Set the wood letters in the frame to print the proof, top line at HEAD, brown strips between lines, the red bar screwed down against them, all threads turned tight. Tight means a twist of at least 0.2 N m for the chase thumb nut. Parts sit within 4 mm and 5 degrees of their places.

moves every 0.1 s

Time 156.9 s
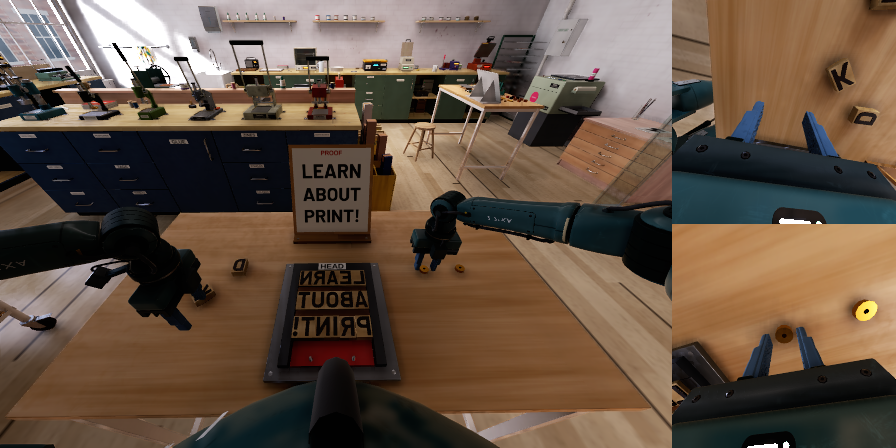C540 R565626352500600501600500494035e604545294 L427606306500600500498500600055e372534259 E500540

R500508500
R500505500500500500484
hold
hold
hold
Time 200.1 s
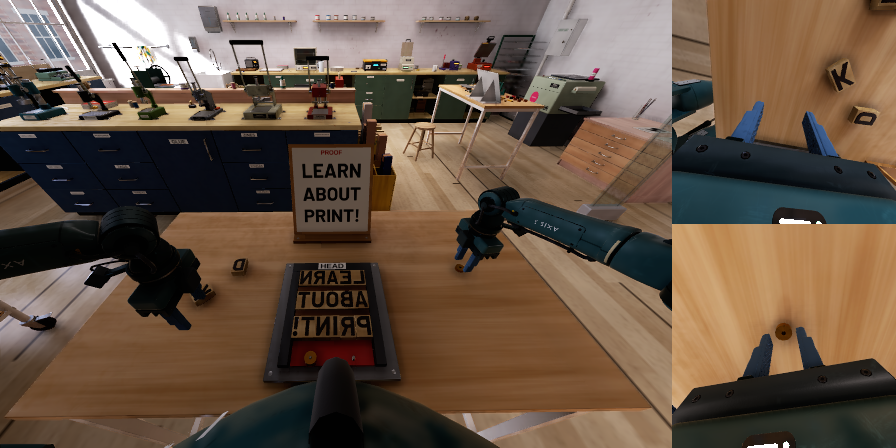C540 R592623353499600501513501401034e615553283 L427606306500600500498500600055e372534259 E500540

hold
hold
hold
R500505500
R500511500
R500513500
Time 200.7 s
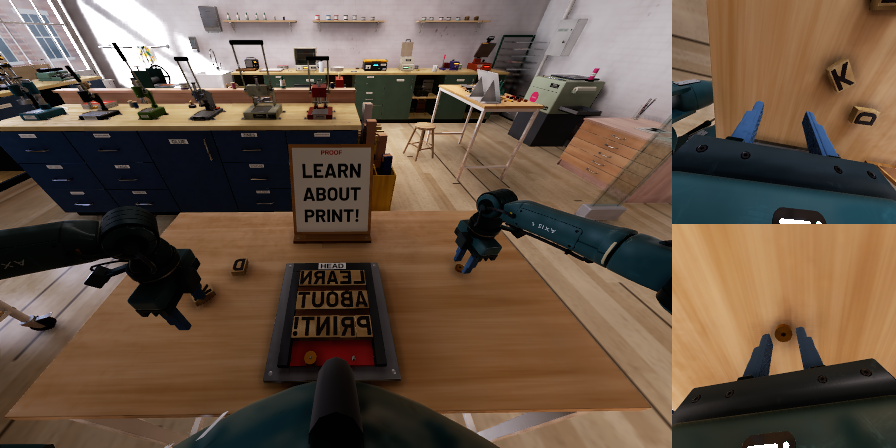C540 R592624353499600501513501401034e614554283 L427606306500600500498500600055e372534259 E500540

R500511500
R500507500
R500505500500500500484
hold
hold
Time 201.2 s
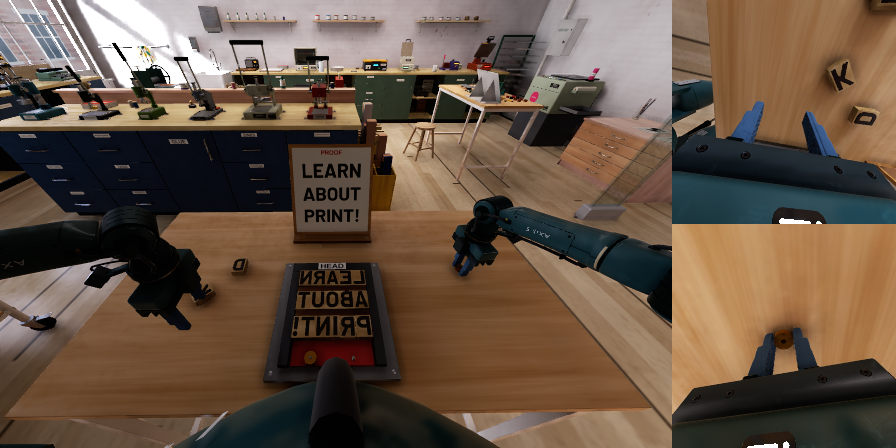C540 R592629353499600501513501401023e613556283 L427606306500600500498500600055e372534259 E500540

hold
R500499500
R500493500500500500494
R500486500
R497477498500497500500
